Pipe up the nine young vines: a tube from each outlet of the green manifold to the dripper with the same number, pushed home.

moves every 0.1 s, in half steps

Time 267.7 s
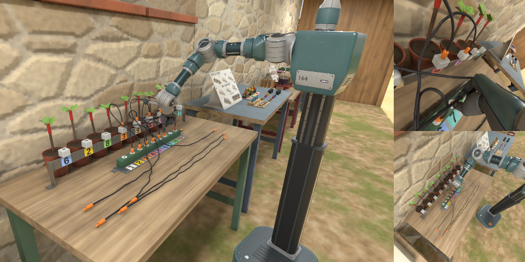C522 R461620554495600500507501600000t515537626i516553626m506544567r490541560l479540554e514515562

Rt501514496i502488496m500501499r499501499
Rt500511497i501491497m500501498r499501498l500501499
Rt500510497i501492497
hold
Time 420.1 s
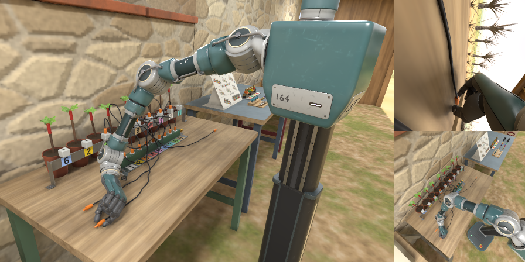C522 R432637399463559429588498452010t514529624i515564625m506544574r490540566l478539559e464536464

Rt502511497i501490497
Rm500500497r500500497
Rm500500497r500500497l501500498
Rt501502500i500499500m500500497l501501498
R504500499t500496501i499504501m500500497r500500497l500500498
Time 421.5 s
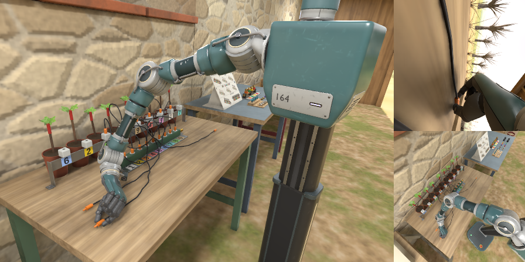C522 R432637399463559428588497452005t514532624i516561624m507544572r490541564l478539558e464537464

Rt503515495i502487495
Ri502487495r500500497l501501498
Rt502513496i502486495m500500497r500500497l500501498
Rt502512496l500500498
R500494500m500500497r500500497l500500498
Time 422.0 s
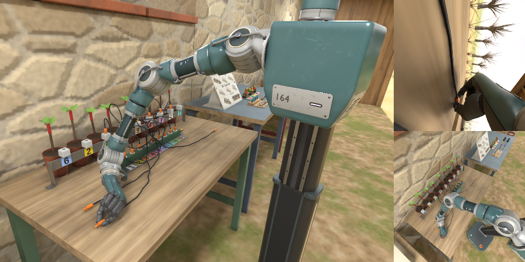C522 R432637399463559428588497452000t514537623i516559624m507544568r490541560l479541555e464537464

R500484500m500500497r500501497l500501498
R500468502502498500500t502510497i502489496l500501498
R503452505505494497500t501505499i501494498m500500497l500501498
R502436512515488493500t501503500i501495499m499501498r499501499
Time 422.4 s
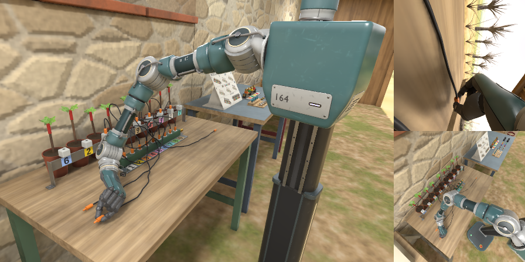C522 R432631399465561429588497453001t515536623i516559624m507544564r490542557l478541552e464532467

R500426518524482489500
R497420525534472485500t501506498
R496420531543466483500t501508497i501493497
R495420536552462485500t500510497i501491497r500501499
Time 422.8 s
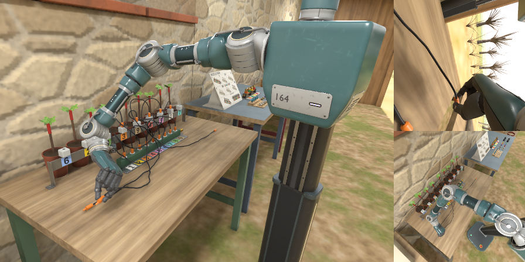C522 R432616405483578440595497470001t515535624i516559625m506545563r490542556l478542551e463520471

R497420535555460489500t500511496i501490496
R499420535556460492500t501512496i502488496
R499422535556462496500t501514495i502486495
R501422535558462502500
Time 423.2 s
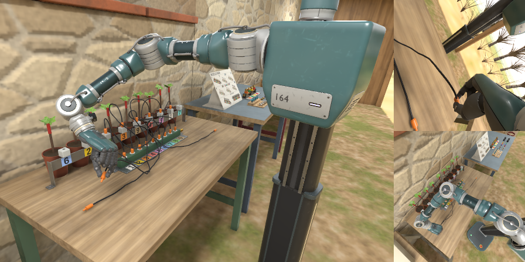C522 R431601414499596472600499496001t514536623i516558624m506545563r490543556l478542551e461514469

R501422533556460505500t502514495
R503426532555460507500e482482471
R503432532553460509500e484482473
R502446528547456511500e487484476
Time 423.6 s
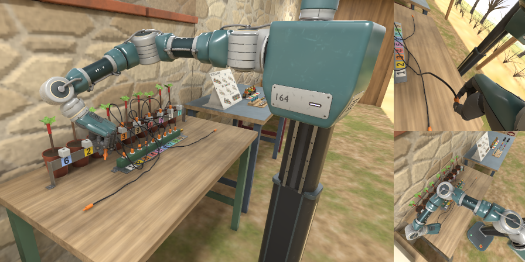C522 R431586422495599510597502523000t514536623i516558624m506545563r490543556l478542551e459510465

R499462525541450512500
R496480521531444512500
R493494518525440513500
R492504518519438512500t501511497i502488496
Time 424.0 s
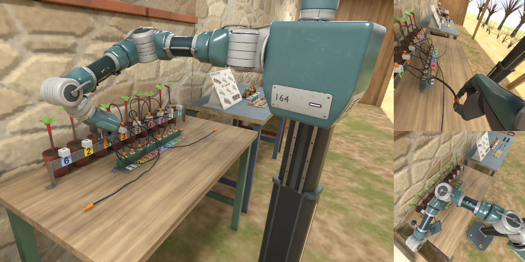C522 R428581428478593528581501559000t514536623i516558624m506545563r490543556l478542551e457509462

R492508518517438513500t501510497i502490497
R490508519513438516500t501504499i501495499
R490508519512438518500t501505499
R490508519510438518500
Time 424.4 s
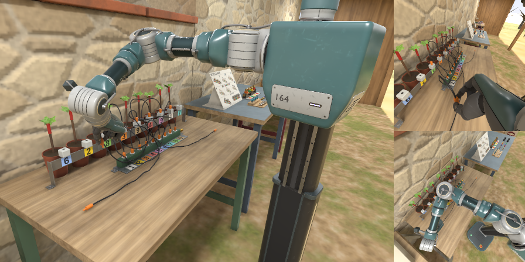C522 R425583431456587523547501588001t514535624i516559625m506545563r490543556l478542551e459510466

R490508520508438519500i501493497
R490508519504444520500t501508498i501491497
R491506516501452516500t501506498i501493498
R494504511500466512500t500506498i500495498
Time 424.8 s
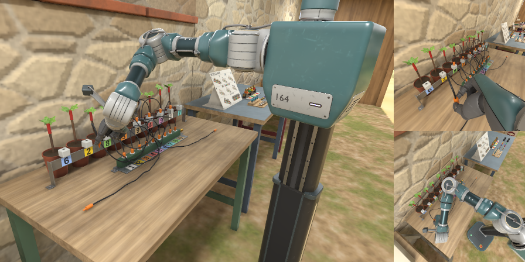C522 R421584435440580505509501600001t515535624i516559625m506545563r490543556l478542551e466510476

R497502507502478508500i501495498
R500500502
R502498500500496502500r500500501
hold
